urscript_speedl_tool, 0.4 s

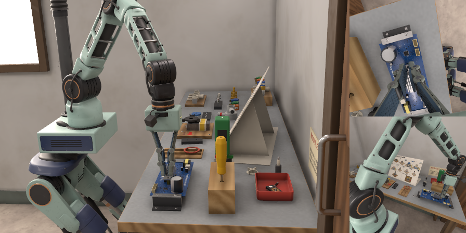R -46 471 1103, 0 100 -1, -99 0 14, 8. Base. Camera 556, -1 28 96, 100 5 0

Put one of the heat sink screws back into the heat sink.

speedl(in_tool([-0.002, -0.001, 0.008, 0.01, 0.00, 0.00]), a=5)
rq_move(245)
set_base([0.000, 0.000, 0.000])
